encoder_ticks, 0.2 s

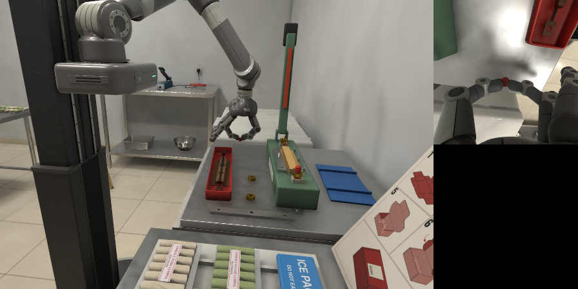R joints -66 58 -40 112 55 47 140, 459 268 42, -5 4 -100, -99 -14 4, 7, tips 0 -17 158, 30 114 166, 0 14 160, -30 107 170. Torso joints 944. Base. Camera 471 -794 366, -9 94 -32, 99 11 3
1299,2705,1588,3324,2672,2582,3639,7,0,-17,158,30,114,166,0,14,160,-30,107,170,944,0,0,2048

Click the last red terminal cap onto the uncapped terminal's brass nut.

1157,2764,1507,3305,2559,2612,3821,0,0,-14,157,30,107,170,0,9,158,-30,102,173,944,0,0,2048
